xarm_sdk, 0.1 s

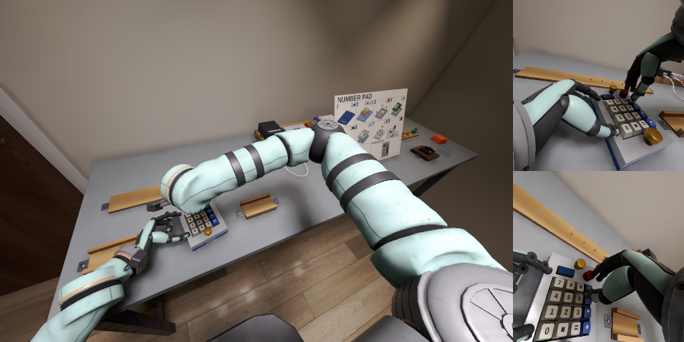R 488 -41 63, -1 0 -100, 95 -32 -1, 24, tips 12 21 104, 20 58 106, 5 57 105. L 451 31 35, 16 -85 -49, -98 -18 -1, 39, tips 17 -4 105, 15 -75 106, 6 -37 61. Base. Camera 174 -36 488, 62 -34 -71, -40 -91 8
right.set_servo_cartesian([488.2, -40.6, 62.6, -179.6, 0.3, 71.5])
right.set_gripper_position(256)
right.move_thumb(12.3, 20.8, 104.5)
right.move_index(19.9, 58.0, 105.7)
right.move_middle(5.4, 57.3, 105.3)
left.set_servo_cartesian([450.9, 30.9, 34.7, -179.2, -60.4, -80.5])
left.set_gripper_position(410)
left.move_thumb(16.6, -4.5, 105.0)
left.move_index(15.4, -75.2, 106.0)
left.move_middle(5.6, -36.8, 60.9)
base.move(0.0, 0.0, 0.0)

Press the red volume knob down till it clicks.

right.set_servo_cartesian([488.3, -39.8, 57.1, -179.4, 0.4, 71.4])
right.set_gripper_position(251)
right.move_thumb(12.5, 20.3, 104.5)
right.move_middle(5.3, 56.7, 105.3)
left.set_servo_cartesian([451.5, 31.3, 30.2, -180.0, -59.9, -79.7])
left.set_gripper_position(412)
left.move_thumb(12.2, -4.4, 104.8)
left.move_index(12.2, -74.5, 105.7)
left.move_middle(5.5, -36.7, 61.4)
base.move(0.1, -0.1, 0.0)
